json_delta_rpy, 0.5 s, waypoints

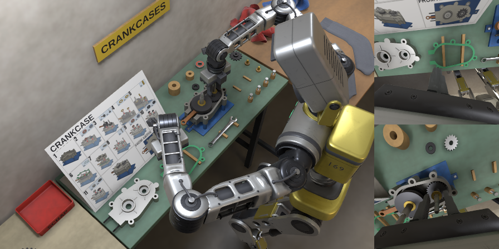R 430 -109 109, 0 0 -100, -36 -93 0, 33. L 408 246 131, 0 0 -100, -49 -87 0, 0. Base. Camera 40 769 1282, 28 -48 -83, -87 -50 0

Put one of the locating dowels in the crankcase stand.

{"right": {"position": {"x": -3.1, "y": -8.2, "z": 74.7}, "rotation": {"roll": 0.0, "pitch": -0.1, "yaw": 1.0}}, "base": {"forward": -0.1, "left": 0.0, "turn_left": 0.0}}
